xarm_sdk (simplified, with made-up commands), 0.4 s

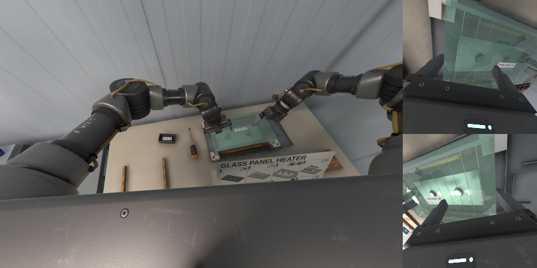R 512 -370 925, -5 33 -94, 13 -93 -33, 110. L 478 -130 923, 4 -32 -95, 14 -94 33, 110. Base. Camera 119 -6 1552, 49 -3 -87, -6 -100 0
right.set_servo_cartesian([512.3, -369.7, 924.9, -160.6, 0.3, 8.0])
right.set_gripper_position(850)
left.set_servo_cartesian([477.8, -129.8, 923.3, 160.9, 0.2, 8.3])
left.set_gripper_position(850)
base.move(0.0, 0.0, 0.0)

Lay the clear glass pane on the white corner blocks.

right.set_servo_cartesian([512.0, -363.0, 927.1, -159.9, 0.0, 8.5])
right.set_gripper_position(847)
left.set_servo_cartesian([476.8, -135.9, 926.6, 159.9, 0.1, 8.4])
